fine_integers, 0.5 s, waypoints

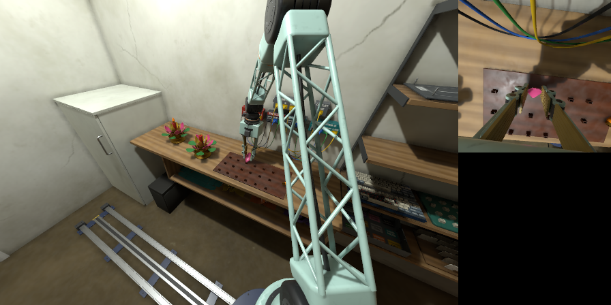R 773 -212 57, -5 3 -100, -77 -64 2, 36. Base. Head -20 37. Camera 62 181 682, 75 -27 -60, -34 -94 0
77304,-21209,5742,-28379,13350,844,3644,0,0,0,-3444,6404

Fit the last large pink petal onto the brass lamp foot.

77373,-21017,9037,-28451,13228,723,3267,-11,4,1,-3299,6435
